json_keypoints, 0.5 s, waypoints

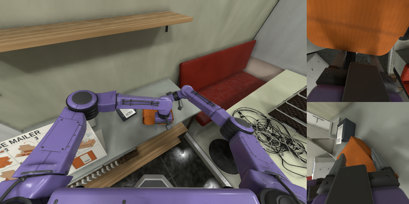R 617 -41 96, -3 85 -53, 67 -38 -64, 80. L 428 -55 83, -12 0 -99, 3 -100 0, 66. Base. Camera 128 0 683, 65 0 -76, 0 -100 0
{"right": {"points": [619.8, -142.5, 159.8, 583.5, -21.9, 128.1, 649.9, -59.8, 64.2]}, "left": {"points": [442.1, -54.7, 202.0, 429.2, -97.9, 82.9, 426.5, -12.2, 82.9]}, "base": [0.0, 0.0, 0.000]}

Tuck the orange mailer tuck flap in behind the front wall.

{"right": {"points": [619.8, -142.2, 159.9, 583.4, -21.6, 128.1, 649.8, -59.5, 64.3]}, "left": {"points": [448.9, -54.1, 200.3, 449.4, -97.2, 80.3, 446.5, -11.4, 80.2]}, "base": [-0.2, 0.0, 0.001]}
